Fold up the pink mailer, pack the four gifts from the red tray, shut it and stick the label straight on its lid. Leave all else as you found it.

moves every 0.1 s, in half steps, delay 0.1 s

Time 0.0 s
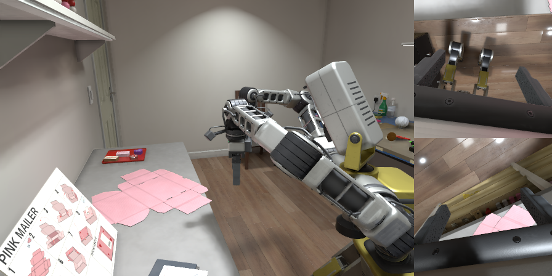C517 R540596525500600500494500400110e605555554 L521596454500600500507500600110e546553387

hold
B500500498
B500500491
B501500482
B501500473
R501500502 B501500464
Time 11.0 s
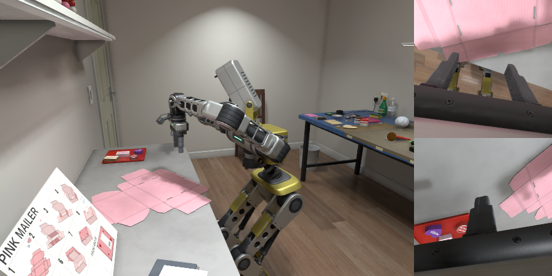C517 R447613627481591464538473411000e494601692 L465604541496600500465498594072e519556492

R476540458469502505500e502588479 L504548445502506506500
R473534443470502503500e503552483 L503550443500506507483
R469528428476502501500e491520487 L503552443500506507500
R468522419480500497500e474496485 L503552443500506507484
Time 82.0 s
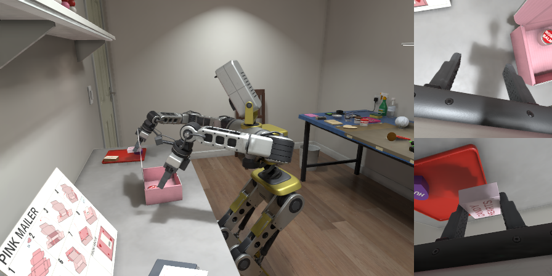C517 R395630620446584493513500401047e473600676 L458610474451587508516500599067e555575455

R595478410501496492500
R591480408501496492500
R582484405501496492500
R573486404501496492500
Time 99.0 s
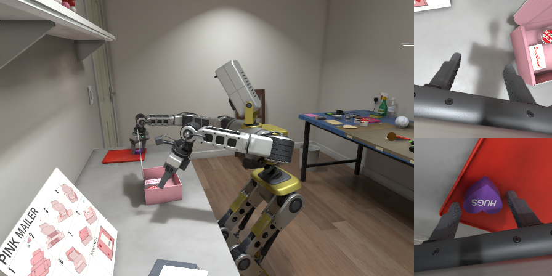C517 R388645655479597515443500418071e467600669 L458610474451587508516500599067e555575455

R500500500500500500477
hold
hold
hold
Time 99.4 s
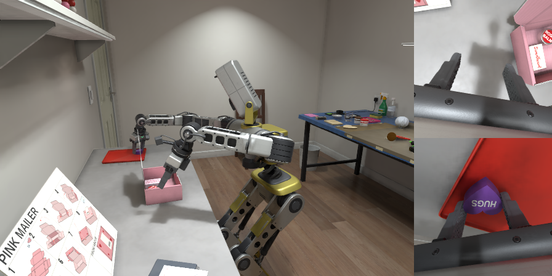C517 R388646655479597515443500418053e467600669 L458610474451587508516500599067e555575455

R500498500
R500486500500500500493
R500470500500500500504
R500460500
R500458500
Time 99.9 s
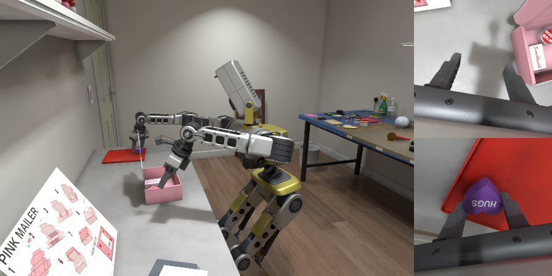C517 R388641655479597515443500418053e467599669 L458610474451587508516500599067e555575455

R502470499
hold
hold
hold
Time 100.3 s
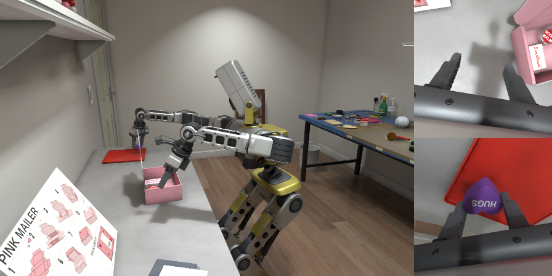C517 R388636655479597515443500418053e467597669 L458610474451587508516500599067e555575455

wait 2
R516494468500496500500
R534486435500492500500
R545482417500490500500
R549480412499492498500e498492497
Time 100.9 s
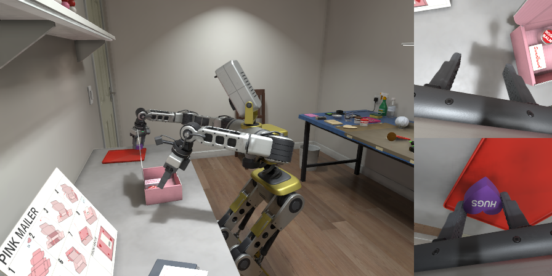C517 R391635648478596514446500416053e467597669 L458610474451587508516500599067e555575455

R552478405499490498500e496486491
R552478399500488500500
R556478397500488500500
R556476394499488498500
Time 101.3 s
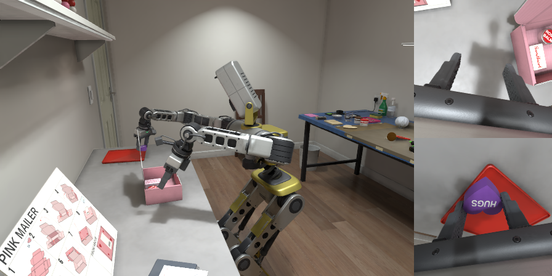C517 R402631628477596513452500412053e466595668 L458611474451587508516500599067e555575455

R558480393499488498500
R559482392500488500500
R559486392500486500500e476482448
R559488394499484498500e478474444
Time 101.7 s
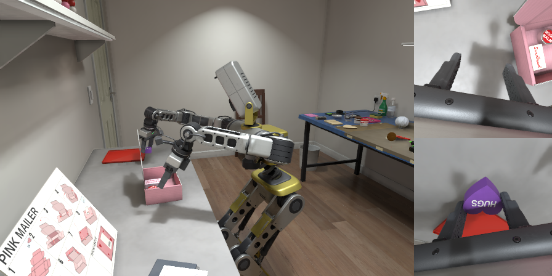C517 R414626604476596510460500408053e461593659 L458610474451587508516500599067e555575455

R557492396499484498500e483462440 L500500500
R557496398500482500500e487466438
R556498401500478500500e487476432
R558498403499472498500
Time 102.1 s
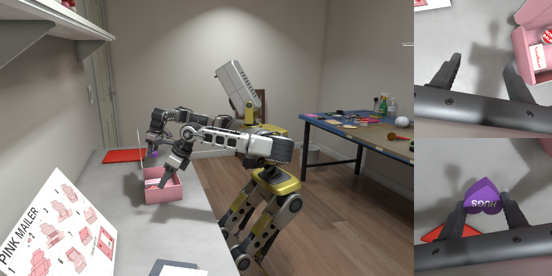C517 R427624581475597508472500404053e457586646 L458610474451587508516500599067e555575455

R556500401499474498500
R554500398500480500500
R553504386500488500500
R551508380
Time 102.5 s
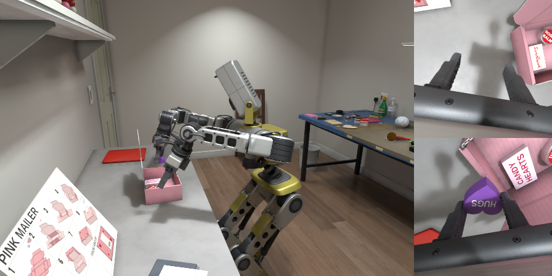C517 R439624560475597503489501401053e455584629 L458610474451587508516500599067e555574455

R542516399
R529526429498500501500
R513550463
R503572488
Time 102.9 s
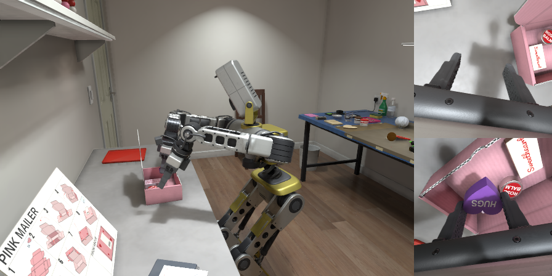C517 R448628538474597503491501400053e457584608 L458610474451587508516500599067e555574455

R500572500
R498558501
R498540501
R498528501
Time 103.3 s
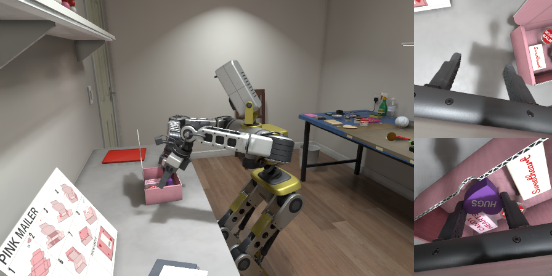C517 R448642537474597502491500400053e456591607 L458610474451587508516500599067e555574455

R500514500
hold
R500500500
hold
R500500500500500500511 L496496505
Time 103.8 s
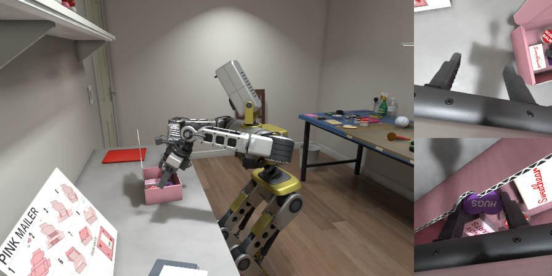C517 R448646537474597502491500400053e456593607 L458610474451587508516500599067e555575455

L482478533
R501496502 L463458564500498497500
R500478503 L449446582
R498456501 L442446583e428454551
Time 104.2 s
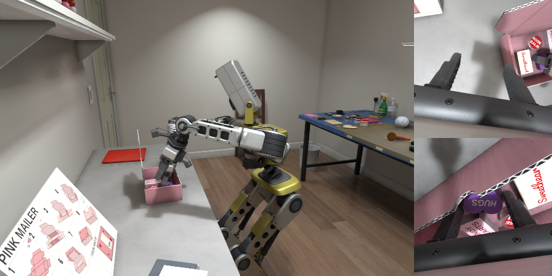C517 R448645537474597502491500400064e456593607 L453604483452587508516500599067e549571458

R499432498 L438458561502502499500e431466551
R497418502500498500500 L436474535500506500504e436486545
R485424521499484506500 L437486516500514500500e441502538
R472432543497468510500 L443492510501516502500e449508532
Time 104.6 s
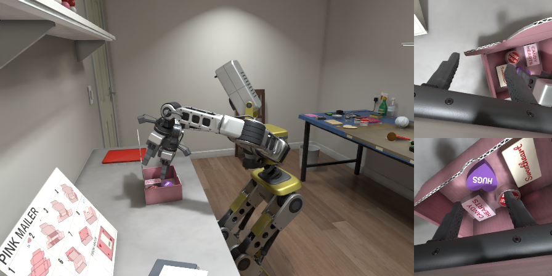C517 R447630537474596501494500400064e457586607 L440596495453588510519499598071e534564468

R460428564495456514500 L465496506501512502500
R453418574493448518500
R448412578494444519500
R444414576494444519500
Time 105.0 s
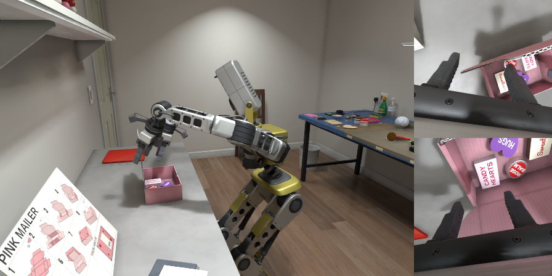C517 R438613552464593487528497404064e456581626 L434595496454587514526499597071e527566473

R445426563495448516500
R446438548497454512506
R447458519499464508500
R447476492500474503500
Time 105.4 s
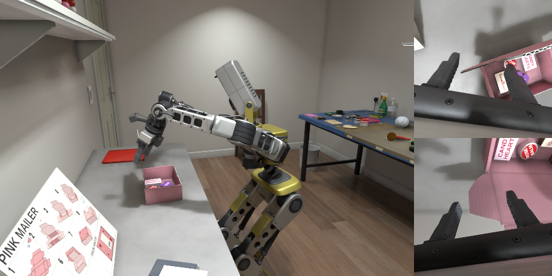C517 R428599564462588471558498419070e458580645 L434595496453587513526499597071e527566473

R450488470500480500500
R459492461500486500500
R475496473501492502500
hold
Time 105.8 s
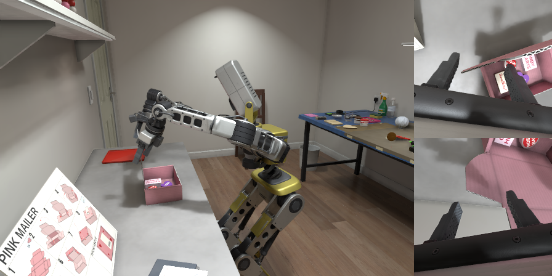C517 R417595558467588465571499429070e457580639 L434595496453587513526499597071e527566473

R500500500
hold
R500504497 L500502500
R505520494498500501500 L503518498
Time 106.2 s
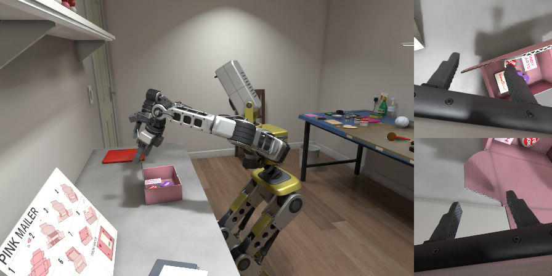C517 R417595558466588465571499430070e457580638 L434595496453587513526499597071e527566473

R509536488 L508538494498500501500
R507544492 L507546492
R503542500500500500484 L506542495500500500484
R512530513506498495500 L516528495500502493500
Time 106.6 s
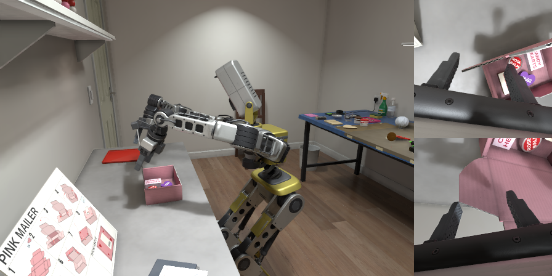C517 R418603556466587465571499430070e456583639 L435603495453587513526500597071e529568470

R527516520512496489461 L532514496497504485460
R538508512517494485500 L539506506495506479468
R549508489517492480483 L535506531494508475482e487478522
R537508485521510477500 L525506531493488470500
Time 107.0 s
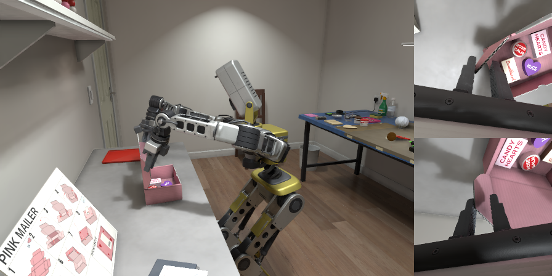C517 R424606560474592472573500432009e457583640 L442606495463592511528500596010e530569469

R528504484522532476500 L514504529493468468497
R522500479519550479500 L505500531497450470500
R518500477515560479493e509466438 L503502528498440474500
R514500475508562487500 L501504529499438481500
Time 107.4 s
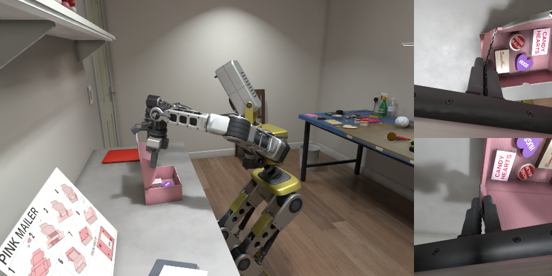C517 R429606556485598490552499415002e456579628 L444606500481598501501499600003e524564478

R511502477504558495500 L500506527500442490500
R512506486501538504500 L504510519500460500500
R515512497497518510500 L512516513497480510500e518486491
R522520503492506523500 L523524511494492522500e546480468
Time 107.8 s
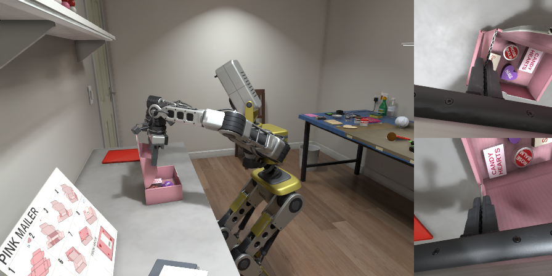C517 R432606553482598496520500402002e458574621 L444606505483598494467500594002e520561484

R530526507491502534500 L532530509491498534500e564480455
R532534509488500541500 L534538509488500541500
R532540509486500545500 L533544508488500544500
R530546510487498547500 L532550506486502545500
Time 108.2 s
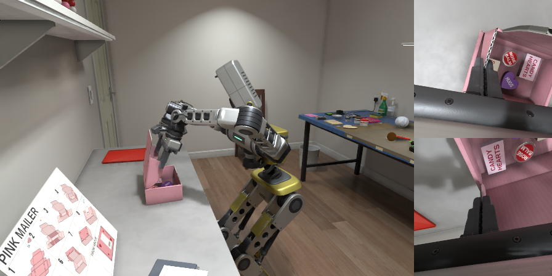C517 R437610554458590490518498402002e458575630 L450609507459590486465498594002e533556476

R526550511489496546500 L529554506486502545500
R520552510490496544500 L525556504485504543500
R516552508492494543500 L520556500484506542514
R511540504496494528500 L513542501486508528500
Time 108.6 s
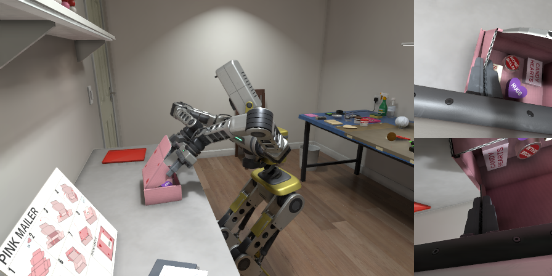C517 R444620556423561480522496403002e457577633 L457619508425562478470497595002e541556470

R504522502499498508500 L507520500489508508500
L511494502492508496500e513504491
L522482503497504490500e524496489
L531474502495506484500
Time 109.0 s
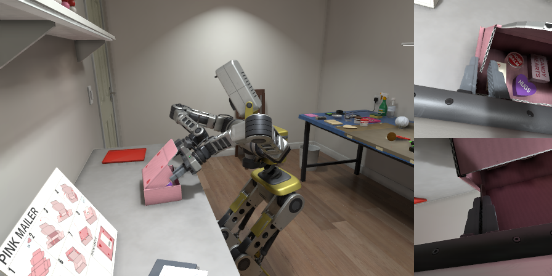C517 R445623556418552478524497403002e456579631 L460622508419555478475502597016e540560467

R501508502 L537466503491512477491
L532458493510508473500
L523452483543498474495
L513442481558492474500
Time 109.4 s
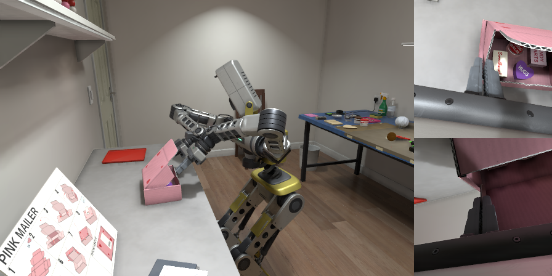C517 R445623557418552478524497403002e456579631 L467614507429569485480502598000e551556466

L507434485553494471500
L502420506538500464500
L501406529522506459500
L492424560513510461500e433452554
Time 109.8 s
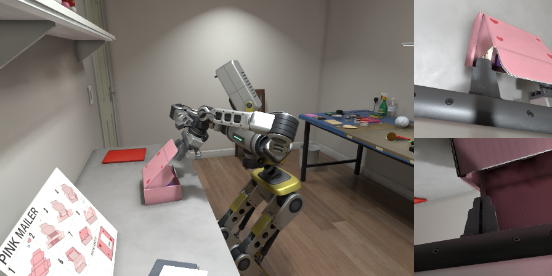C517 R445623557417552478524497403002e456579631 L468598506448585509474474593000e559559462

L477466587511510467500e417456563
L464498599507508475500e414470566
L460506601504504485500e421480565
L470508587502502493500e442486556
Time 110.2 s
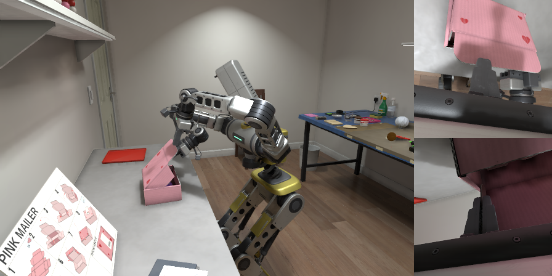C517 R445623557418552478524497403002e456579631 L463591525469593517475474593000e543550475

L483512567e465490541
L491510542
L496504518
L500500503
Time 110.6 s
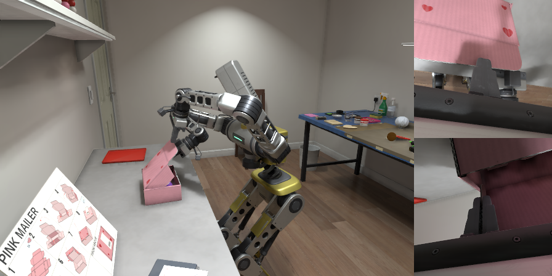C517 R445623557418552478524497403002e456579631 L460592537470594518475474593000e534548484

hold
hold
L502506499
L506512498500502500500
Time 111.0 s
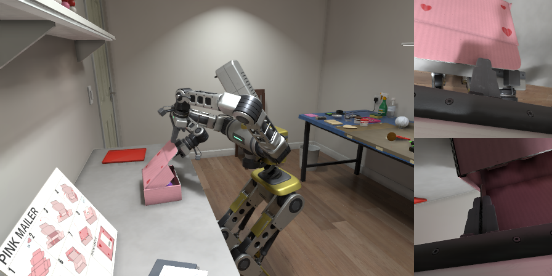C517 R445623557418552478524497403002e456579631 L460592537470594518475474593000e534548484

L510516497
R500508500502498493514 L513518501
R500506500504498495500 L510516500
R497498500506496498500 L504510499
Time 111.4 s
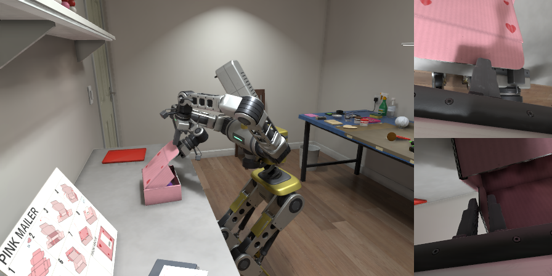C517 R445624557419554478525498403016e456579631 L462595538470594518476474593000e535549482

R507490502509496498500
R518482507508496494500
R528472511513492491500
R533466518521488487500 L499504498499500498500
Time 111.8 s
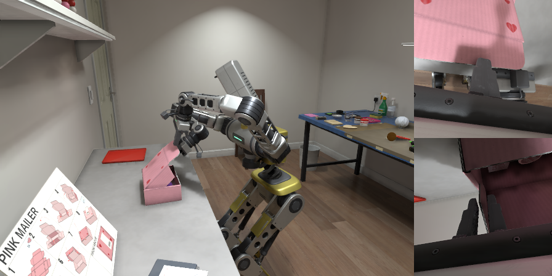C517 R447621558421557479528503404016e457577632 L463596538470594519476474593000e535549482

R517472537503494473500 L502504499
R487490559469508458508e517528634 L502508499
R450502557455510446500 L503510500
R424498529463500443525 L504512499
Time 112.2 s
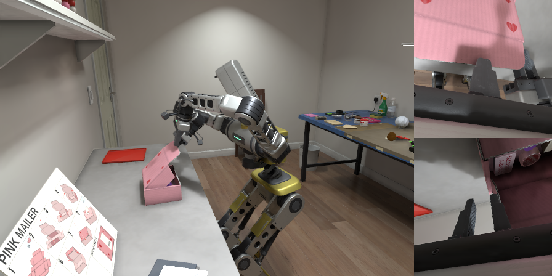C517 R448617567436572472528488405024e460577647 L463596538470594518476474594000e535549482

R412492495473490443500 L506512501
R415488468480484443536 L506512501
R443490436485482449500 L506512501
R482496404490480456500 L506512501
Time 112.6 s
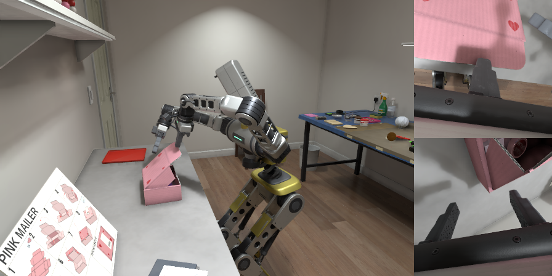C517 R430614565473584453523458412085e463586660 L464598538470594518476474593000e536549481

R513514406493484468500 L507514500
R527536435497492482500 L507514500
R523536468
R511518487
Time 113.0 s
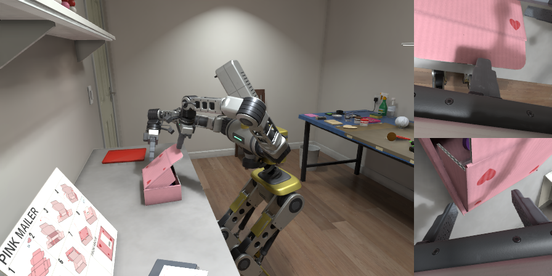C517 R433619548496585448522450416085e456588644 L466600538470594518476474593000e536549481

hold
L499504498
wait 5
R500518497502498499500
R505536496e500510503
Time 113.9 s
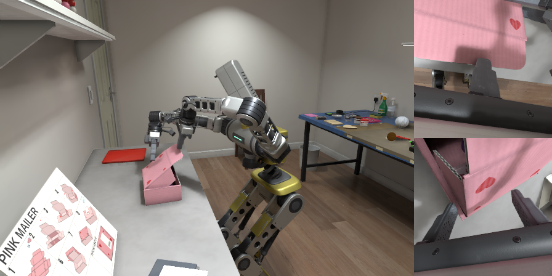C517 R433620547495585448522450416085e456589643 L466600538470594518476474593000e536549481

R506552495e500512507
R504552499e499518506
R504554499
R504554499
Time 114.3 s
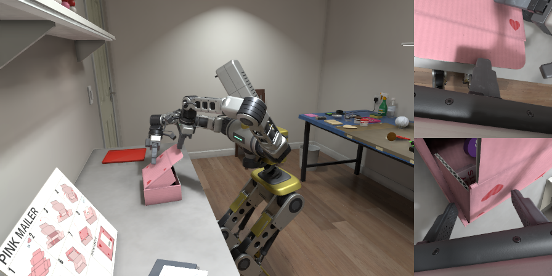C517 R434624547494584447523449417083e456590644 L466600538470594518476474594000e536549481

hold
hold
L507520502
L516540505
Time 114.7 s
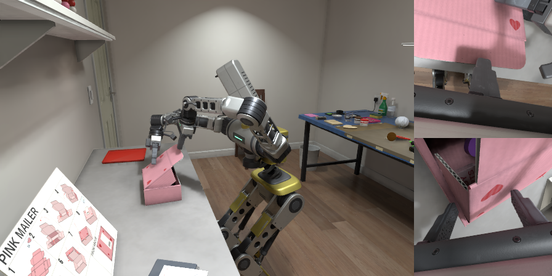C517 R434624547493585447523450417083e456590644 L466600538470594518476474594000e536549481

L520556507e507502492
L520564507e504502495
L518572507e498506494
L514580505e490512497
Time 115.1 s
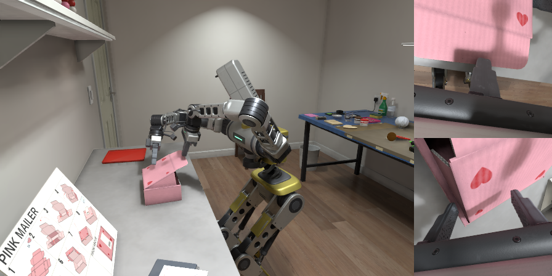C517 R434624547493585448523451416083e456590644 L472611540470594518476474594000e537550479

L507586502e483514500
L501588502e475514503
L496572501
L490552497
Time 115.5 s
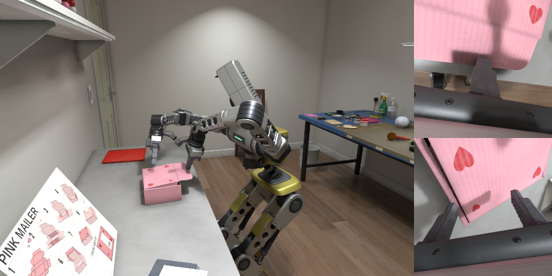C517 R434624547493585448524451416083e456590643 L474628541470594518476474594000e534552479

L484542495501500494500
L479542495503502490500
L482538496503502488500
L490534497504504485500
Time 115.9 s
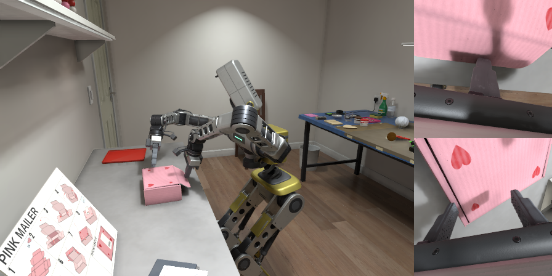C517 R434624547493585448524451416083e456590643 L472637540472594519476474593000e529556479

L494540499503504483500
L496546498503504483500
L497534500503504483500
R504552499 L497516500504504482500
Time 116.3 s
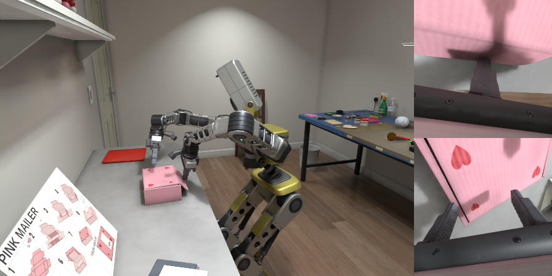C517 R434624547492585448524451416083e456590643 L470639540479595522476473593000e526561478

R507552500 L490494497502504486500e491508504
R508552501 L477458492501500494500e502490506
R510552503 L479450495500500497500e505486506
L479448495
